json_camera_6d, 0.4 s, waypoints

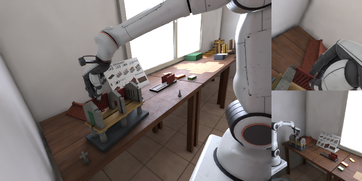R -194 32 649, 7 91 40, -75 -21 62, 0, tips 22 56 176, 33 77 178, 8 77 177, -14 60 80, -31 59 72. Base. Camera 1255, -13 -92 -38
{"arm": {"position": [-0.194, 0.032, 0.649], "rotation": [-0.656, 0.345, -0.671, -0.751, -0.215, 0.624], "gripper": 0.000, "thumb": [0.022, 0.056, 0.176], "index": [0.033, 0.077, 0.178], "middle": [0.008, 0.077, 0.177], "ring": [-0.014, 0.060, 0.080], "little": [-0.031, 0.059, 0.072]}, "base": [0.000, 0.000, 0.000]}

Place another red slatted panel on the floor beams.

{"arm": {"position": [-0.192, 0.048, 0.656], "rotation": [-0.657, 0.344, -0.671, -0.751, -0.217, 0.624], "gripper": 0.000, "thumb": [0.023, 0.078, 0.167], "index": [0.030, 0.064, 0.173], "middle": [0.008, 0.067, 0.172], "ring": [-0.014, 0.060, 0.080], "little": [-0.030, 0.059, 0.073]}, "base": [0.000, 0.000, 0.000]}
